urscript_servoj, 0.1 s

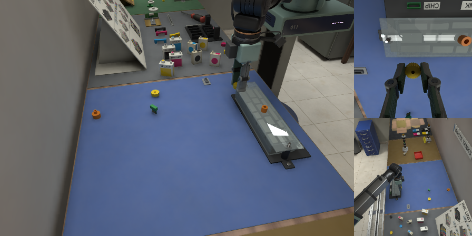R joints 44 96 110 111 0 -96 -136, 540 -467 83, 0 0 -100, 100 4 0, 26. Torso joints 567. Base. Camera 1093 -734 480, -74 11 -66, 17 98 -2
servoj([0.7608, 1.6818, 0.110, 0.111, -0.0017, -1.6824, -2.3677])
rq_move(187)
set_torso([0.567])
set_base([0.000, 0.000, 0.0000])

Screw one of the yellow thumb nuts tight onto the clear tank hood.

servoj([0.7575, 1.7030, 0.086, 0.087, -0.0018, -1.7031, -2.7484])
rq_move(202)
